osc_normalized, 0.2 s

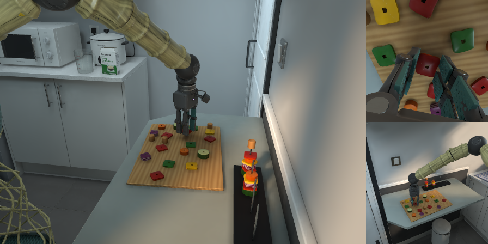R 858 -138 47, 0 1 -100, -73 -69 0, 33. Camera 637 -1072 525, 20 88 -43, 98 -22 1

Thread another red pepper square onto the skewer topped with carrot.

[0.033, -0.099, 0.220, 0.000, 0.002, 0.042, 0.45]
